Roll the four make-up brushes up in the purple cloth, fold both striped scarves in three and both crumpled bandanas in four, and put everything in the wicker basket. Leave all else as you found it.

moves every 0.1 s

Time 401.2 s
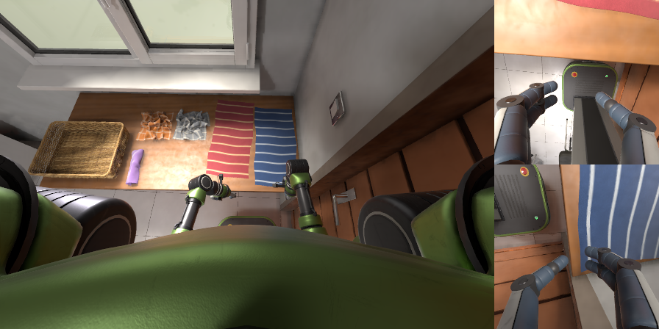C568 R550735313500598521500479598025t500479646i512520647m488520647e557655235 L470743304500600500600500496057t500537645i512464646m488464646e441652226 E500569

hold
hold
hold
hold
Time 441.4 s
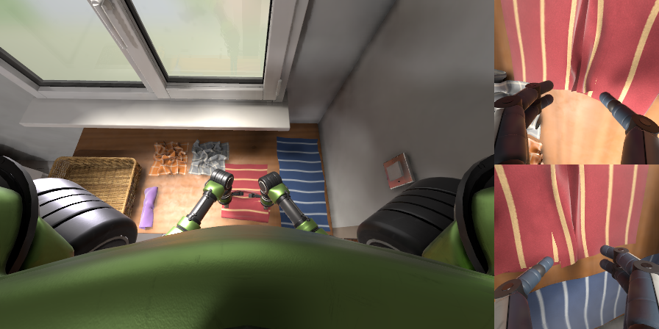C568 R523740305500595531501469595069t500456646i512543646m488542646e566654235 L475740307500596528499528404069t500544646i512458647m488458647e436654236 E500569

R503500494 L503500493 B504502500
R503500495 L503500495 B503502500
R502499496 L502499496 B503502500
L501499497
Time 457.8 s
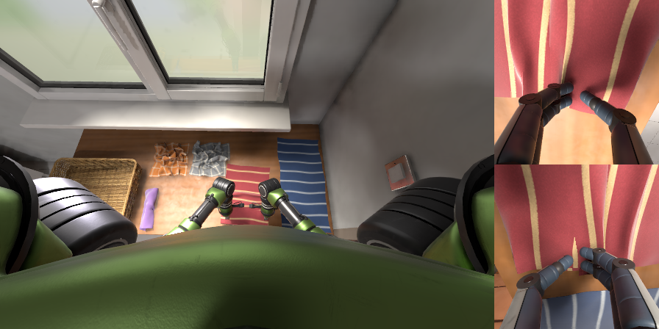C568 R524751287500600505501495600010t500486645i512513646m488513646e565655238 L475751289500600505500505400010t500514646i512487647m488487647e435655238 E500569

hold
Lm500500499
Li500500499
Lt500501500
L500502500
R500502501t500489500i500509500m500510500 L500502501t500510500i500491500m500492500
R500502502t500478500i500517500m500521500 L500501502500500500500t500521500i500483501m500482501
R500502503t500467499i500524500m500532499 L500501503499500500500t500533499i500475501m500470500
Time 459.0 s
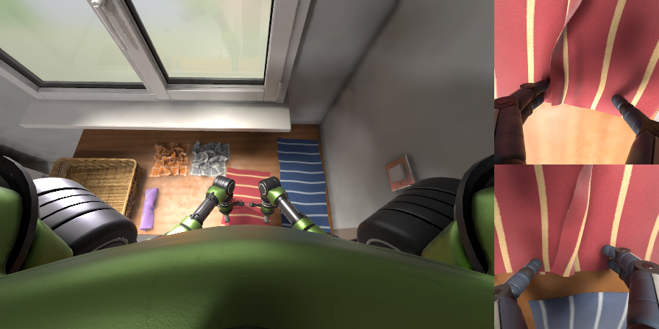C569 R524751289500600504501496600098t500435641i512547647m488553645e564655239 L476751290500600504499504400101t500564641i512450646m488442644e437655240 E500569

R500500504t500510504 L500500503499500500500t500489504i500502500m500509502
R500501504499500500500t500517505 L500501504t500484505m500508502
R500502504t500515504 L500502504t500487503m500505501
R500502504t500511502 L500503505500500500500t500488502i500506500m500507501
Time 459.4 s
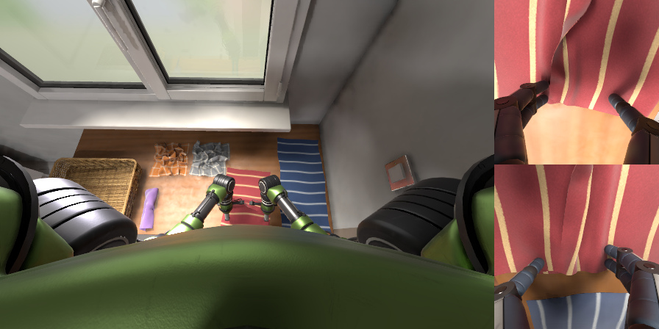C568 R524751290500600503501497600089t500443644i512549647m488549647e562655241 L476751291500600502499502400090t500557644i512451646m488450646e438655241 E500569

R500502504t500510501i500495500m500494500 L500503505t500481501i500513500m500513500
R500502505t500516501i500488500m500488500 L500502505t500475499i500517499m500517499
R500502505t500520499i500484499m500484499 L500502504t500481499i500512499m500513499
R500502505t500515499i500489499m500489499 L500502505501500500500t500487499i500509499m500510499
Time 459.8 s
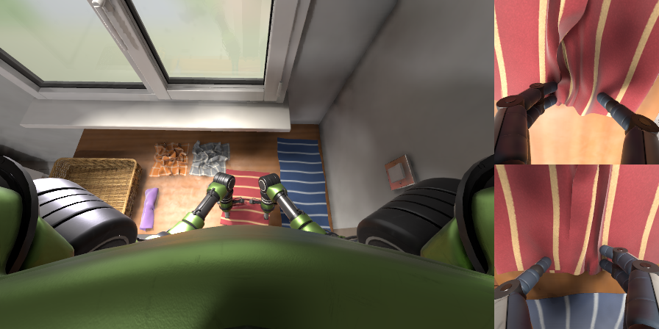C568 R524751292500600501501499600072t500453645i512542647m488542647e561656242 L476751293500600501499501400058t500539645i512465646m488463646e439656243 E500569

R500502505t500511499i500492499m500492499 L500502505t500493500i500507500m500507500
R500501505t500506500i500494500m500494500 L500501505t500496500
R500501504500500500500 L500501504t500498501
R500502504t500503500 L500502504
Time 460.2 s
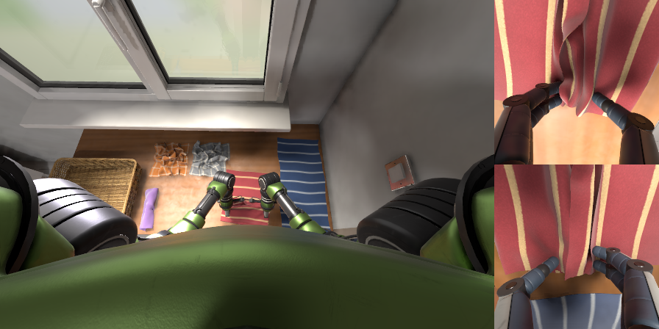C568 R524751293500600501501499600048t500465645i512530646m488531646e561656243 L476751295501600501499501400042t500532644i512473646m488472646e440656244 E500569

R501502504i500498500m500498500 L500502504
R501502504 L500502504
R501501504t500501501 L499502504t500499501i500500501
R500501504m500500501 L499502505
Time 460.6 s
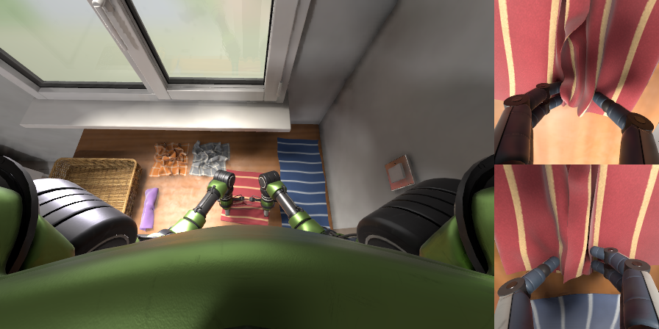C568 R524751294500600501501499600046t500465645i512528646m488528646e560656244 L476751296501600501499501400043t500533645i512473646m488472646e440656245 E500569

R500502505 L500502505m500499501
R500502505 L500502505t500499500
R500502505t500502500m500501500 L500502505500500500500
R500502504 L500502504
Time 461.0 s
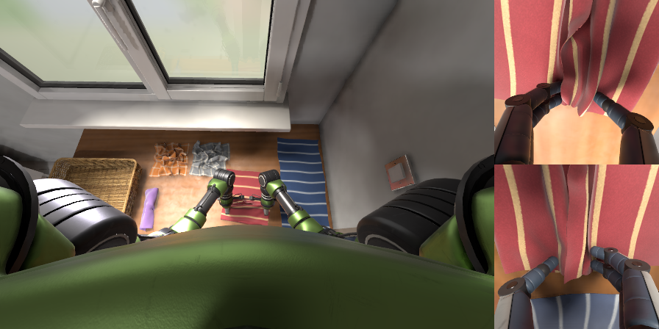C568 R524751296500600501501499600047t500464645i512528646m488527646e559656245 L476751297501600501499501400044t500533645i512473647m488471647e441656246 E500569

R500502503i500501501
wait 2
Ri500501500
hold
R500501500t500502500 L500501500
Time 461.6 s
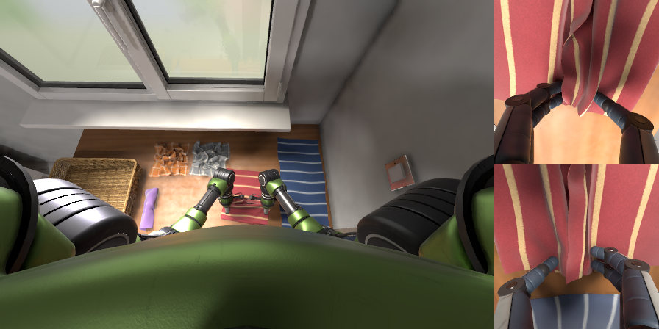C568 R524751296500600501501499600048t500464645i512528646m488528646e559656245 L476751298501600501500501400044t500533645i512473647m488472646e441656247 E500569

R500497501e500495500 L500496500e500495500
R500488500e500486500 L500488500e500486500
R500479500t500499500i500507500m500507500e500478500 L499478500e499478499
R500473499t500490500i500515500m500515500e500474500 L499473499m500501500e499474499
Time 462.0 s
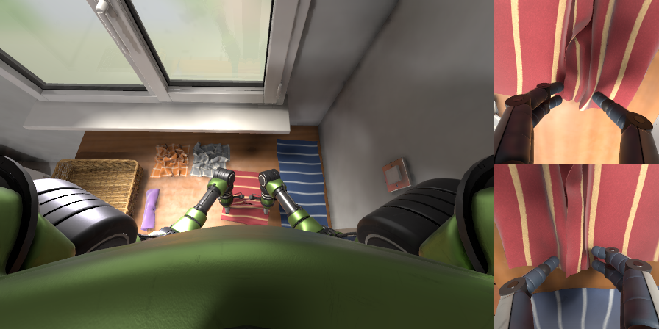C569 R524751296500600501501499600048t500465645i512530646m488530646e559656245 L476751298501600501500501400043t500532645i512473647m488471647e441656246 E500569

R500474499t500485500i500519500m500519500e500473501 L500474499t500502500i500494500m500496500e500473500
R500480499e500479501 L500481499t500510500i500485500m500487500e500479501
Rm500508500 L500490499t500517500i500479500m500480500
Lm500484500
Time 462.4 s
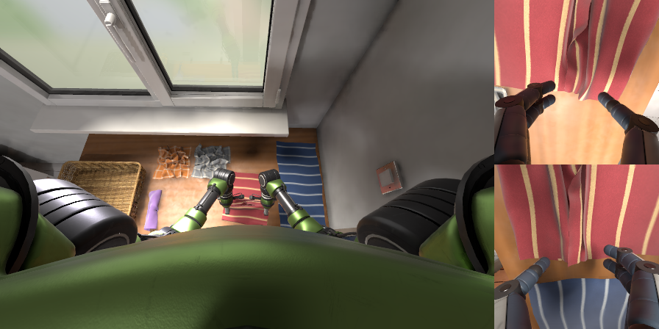C568 R524752296500600501501499600081t500451645i512548646m488548646e559656245 L476752298501600501499501400070t500544645i512457647m488457647e441656246 E500569

R500499499
hold
hold
hold
R500499494500501500500t500507500i500493500m500493500 L500499495500501500500t500493500i500507500m500506500
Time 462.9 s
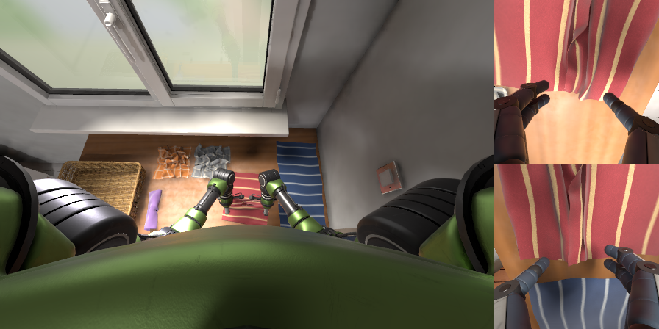C569 R524751296500600501501499600081t500450645i512549646m488548646e559656245 L476751298501600501499501400080t500549645i512452647m488452647e441656246 E500569

R499499488500502500500t500512500i500487500m500488500 L500499490500502501500t500487500i500512500m500511500
R498499479499503500500t500512500m500488500 L499500483500503501500t500487500i500512500m500512500
R496499472499504500500t500512500i500488500m500488500 L499500478500504501500t500488500i500512500m500512500
R495500466499505500500t500504500i500497500m500497500 L499500473500505500500t500497500i500507500m500507500
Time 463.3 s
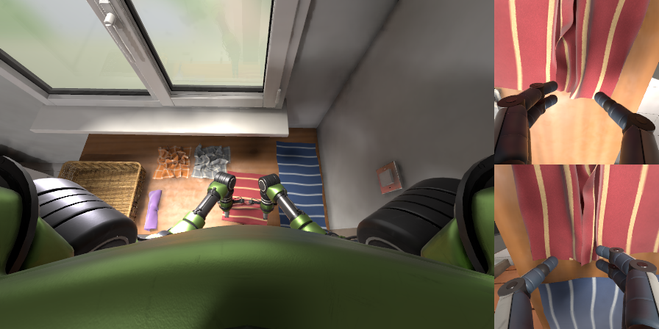C569 R523751289500600500505500600053t500465646i512535646m488535646e562655241 L475751292499600501496501400052t500534645i512466647m488465647e439656243 E500569

R494501464499506500500t500506499i500495500m500495500 L498501471500506500500t500494499i500505499m500505499
R494505465499506500500t500503500 L498505471500506500500t500497500i500503500m500503500
R494508468500505500500t500505500i500495500m500495500 L498509473500505500500t500495499i500504499m500504499
R495510474500504500500t500501500i500499500m500499500 L498510478499504500500t500488497i500510498m500510498
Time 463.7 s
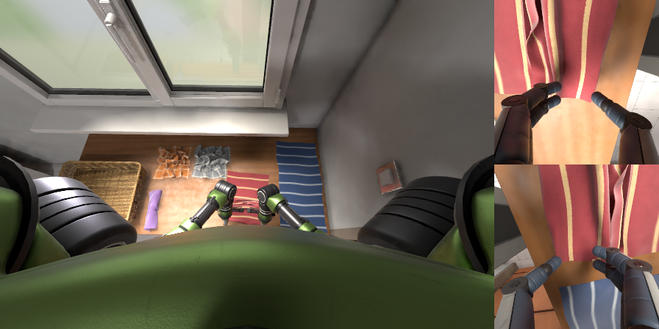C568 R521753278501600500511500599045t500469645i512531646m488531647e567654237 L475753283499600501489501401042t500530645i512470646m488470646e435655239 E500569

R496509481500503500500t500509498i500493499m500493499 L498509483499503500500t500498500i500501500m500502500
R497506489t500501500i500497500m500497500 L499506490t500492499i500506499m500507499
Rt500506499i500495499m500495499 L500503495t500505502i500498501m500498501
R500501498t500497501i500501500m500500501
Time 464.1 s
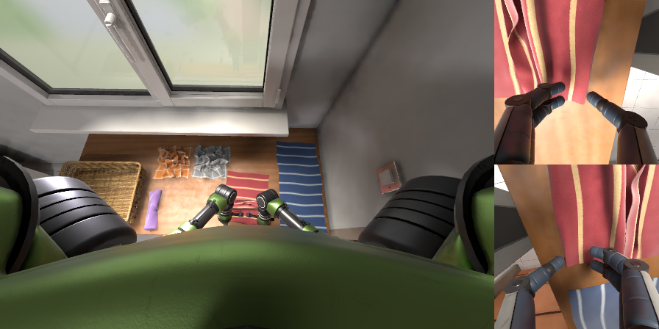C568 R520755274501600500513500599036t500474645i512527646m488527646e570654236 L474755279499600500487500401034t500526645i512474646m488475646e433654238 E500569

Rt500498501 Li500497501
hold
Ri500501501
R500501499 L500501500
R500503499 L500503500501500500500
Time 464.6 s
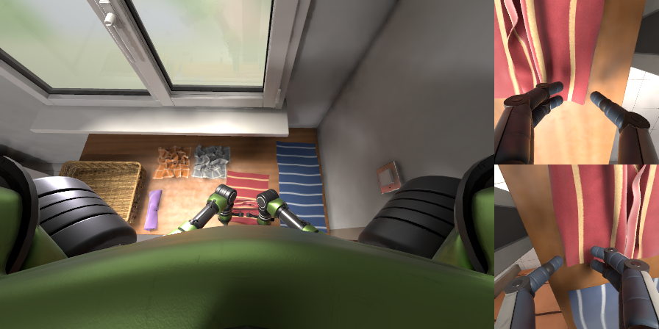C568 R520755274501600500513500599040t500471646i512529647m488528647e570654236 L474755280499600500487500401040t500529645i512472646m488473646e433654238 E500569

R499505499501500501500 L500505499502500500500
R499508498502500501500 L500508499503500500500
R499510497503500500500 L500510499
R500512497503500500500 L500512499503500499500
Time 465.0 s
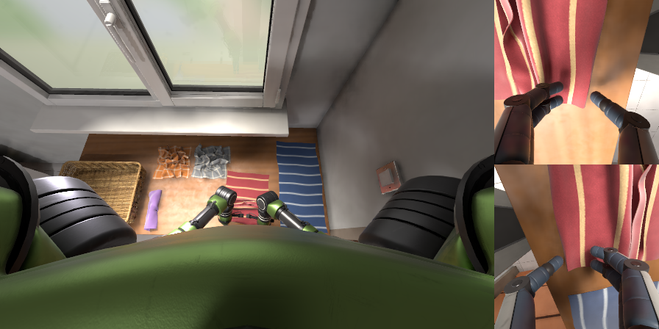C568 R520758273500600502513498599040t500471646i512528647m488528647e570654237 L474758279499600503487503401040t500529645i512472646m488473646e433654238 E500569

R500511498503500500500 L500511499
R500509498503500500500 L500509499503500500500
hold
R500503499 L500503499
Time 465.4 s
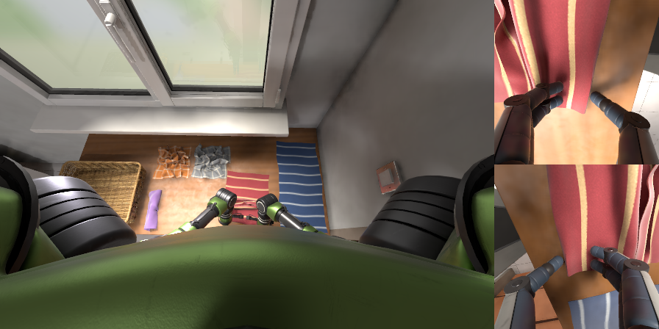C568 R520761273500600505513495599040t500471646i512528647m488528647e570654237 L474761279499600506487506401040t500529645i512472646m488473646e433655239 E500569

hold
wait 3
L500500500
R500501500 L500501500
R500502500 L500502500
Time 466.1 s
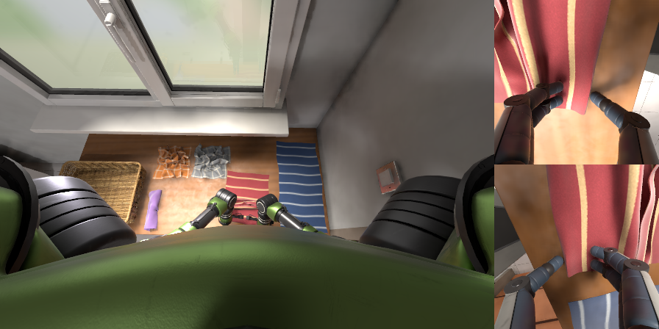C568 R520762273500600505513495599040t500471646i512528647m488528647e570654238 L474762279500600506487506401040t500529645i512472646m488473646e433655239 E500569

L500502500
R500502499 L500502500
hold
R500502500
Rt500499500
hold
R500502500
Rt500498501 Lt500500501
hold
Rt500504501i500494500m500494500 Lt500496500i500504500m500504500
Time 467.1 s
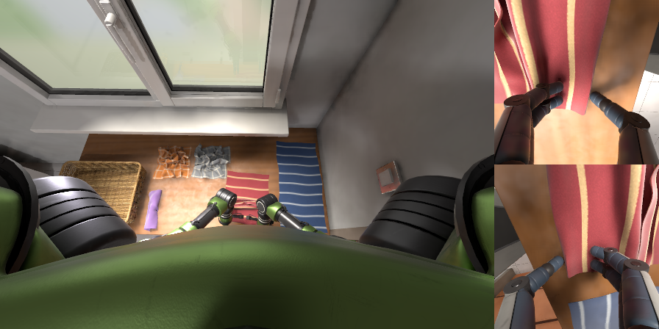C568 R520762273500600505513495599040t500472645i512528647m488528647e570654238 L474762279499600505487505401039t500529645i512472646m488473646e433655240 E500569

Lt500495500
Rt500505500i500494500m500494500 Li500504500m500504500
R500502501t500506500i500494500m500494500 Lt500495500i500504500m500504500
R500501501i500494500m500494500 Lt500495500i500504500m500504500
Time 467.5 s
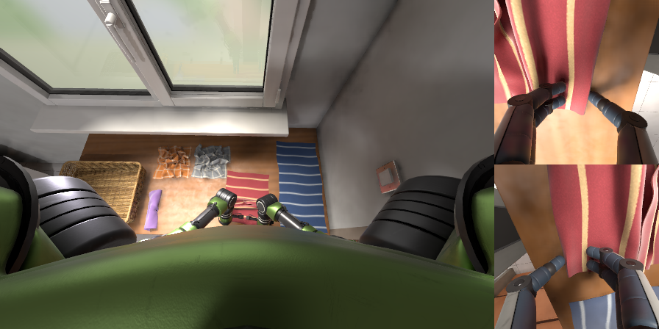C568 R520762273500600505513495599030t500474646i512522647m488521647e570654238 L474762279499600505487505401032t500526645i512477646m488477646e433655240 E500569

Rt500506500i500494500m500494500 L500501501t500495500i500504500m500504500
Rt500505500i500494500m500494500 Lt500495500i500504500m500504500
R500502500t500506500i500494500m500494500 Lt500495500i500504500m500504500
Rt500505500i500494500m500494500 Lt500495500i500504500m500504500
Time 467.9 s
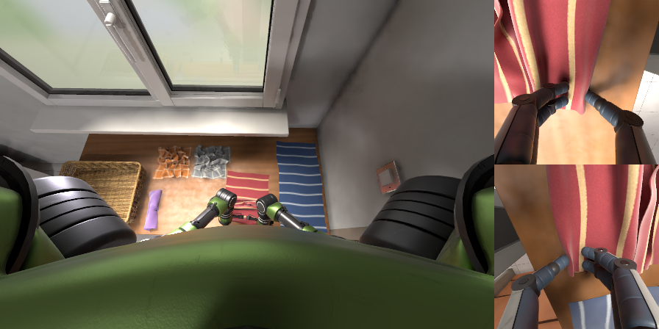C568 R520762273500600505513495599017t500480646i512515647m488514647e570654238 L474762279500600505487505401022t500521645i512481646m488482646e433655239 E500569

Rt500505500i500494500m500493500 Lt500495500i500504500m500504500
Rt500506500i500494500m500493500 Lt500495500i500504500m500504500
Rt500506500i500494500m500493499 Lt500495500i500504500m500504500
Rt500506500i500494500m500493499 Lt500495500i500504500m500504500
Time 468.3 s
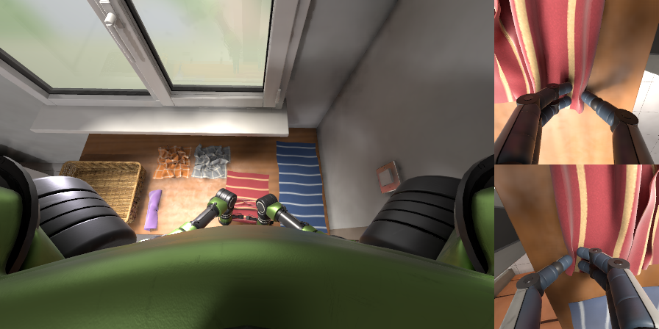C568 R520762273500600505513495599007t500485646i512509647m488509648e570654238 L475762279500600506487506401013t500516645i512485646m488486646e433655240 E500569

Rt500506499i500494499m500493499 Lt500495500i500504500m500504500
Rt500506499i500494499m500494499 Lt500495500i500504500m500504500
Rt500506499 Lt500495500i500504500m500505500
Rt500502499i500499499m500498499 L500501500t500495500i500504500m500505500
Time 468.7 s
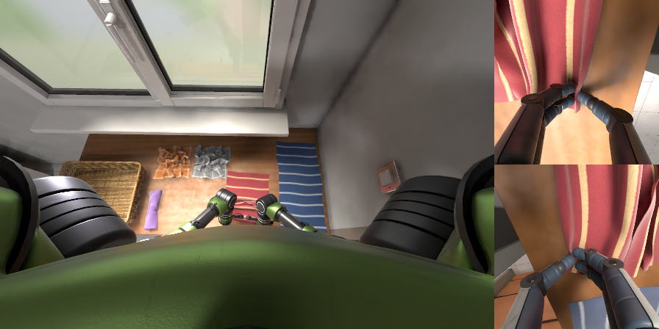C568 R519762273500600505513495599000t500489646i512502647m488504647e570654238 L475762279500600506487506401002t500509645i512490646m488491647e433655239 E500569

Rt500510496i500494497m500492497 Lt500495500i500505500m500505500
Rt500517491i500488493m500486493 L500502500t500495500i500505500m500505500
R501501500t500522488i500484492m500482491 Lt500494500i500505500m500506500
Ri500484492 Lt500499499i500506499m500507499
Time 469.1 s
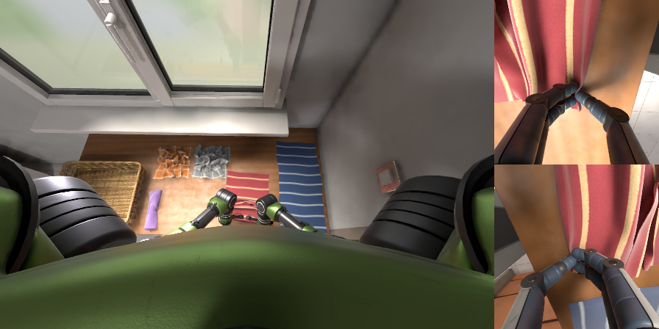C568 R520762273500600505513495599000t500491645i512501646m488501646e570654238 L474762279500600506487506401000t500507647i512493648m488493648e433655239 E500569

R501502500 L500502501t500497499i500503499m500503499
L500502500t500488495i500509496m500509496
Lt500480490i500514493m500515493
L500501500t500475486i500518490m500519490
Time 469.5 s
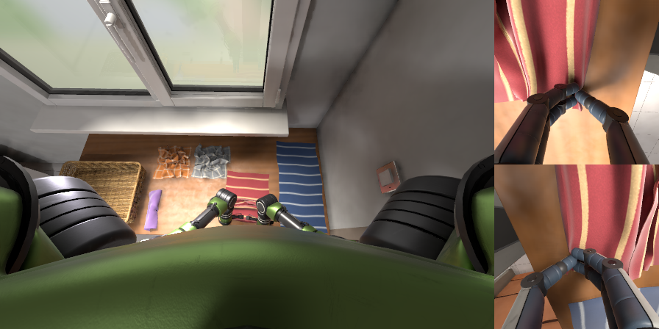C568 R520762273500600505513495599000t500492645i512501646m488501646e570654238 L475762279500600506487506401000t500506646i512495647m488495648e433655239 E500569

hold
L499501500i500517491
L499501500t500478487
L499502500
hold
hold
hold
hold
L499501500
hold
R500502500
hold
L499502500
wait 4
R501499500 L499499500
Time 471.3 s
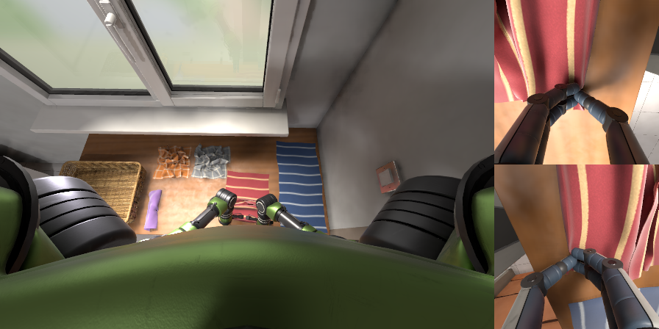C568 R519762273500600505513495599000t500492644i512501646m488501646e570654238 L474762280500600506487506401000t500505646i512496646m488496647e433655240 E500569

R501497501 L499497500
R501495501 L500495500
R501494500 L500493500
R501493500 L500493499
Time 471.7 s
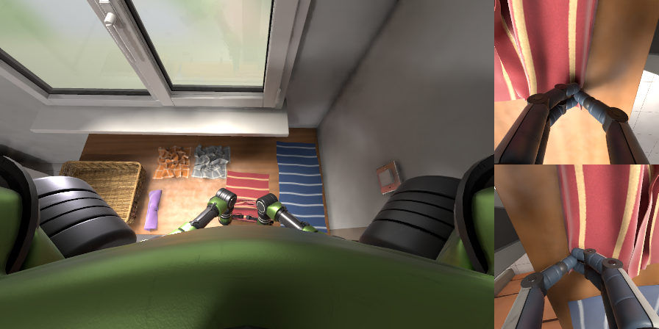C568 R520761273500600505513495599000t500492644i512501646m488500646e570654237 L475761279500600506487506401000t500505645i512496646m488496647e433654238 E500569

R500493500 L499494499
L499496499
hold
hold
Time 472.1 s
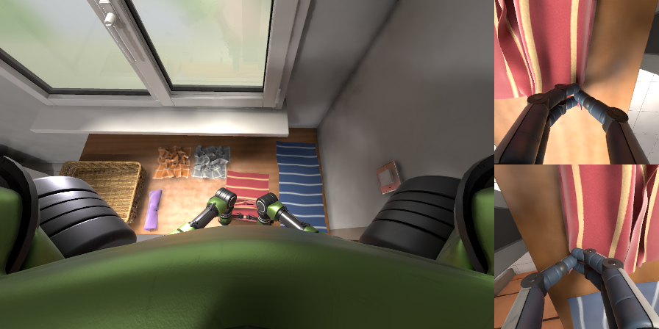C568 R519759274500600505513495599000t500492644i512501646m488500646e571654237 L474759279500600506487506401000t500505645i512496646m488496647e432654238 E500569

hold
R501495500 L500495499
R501490500501499500500 L500490498
R501482500502498500500 L500482497501499499500
R500476500502498500500 L499476497502498499500
